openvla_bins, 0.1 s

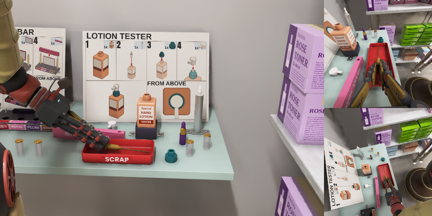R -169 87 933, 78 58 24, -1 39 -92, 11. Camera 487, 2 -92 -38

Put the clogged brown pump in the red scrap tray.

128 128 128 128 128 128 46
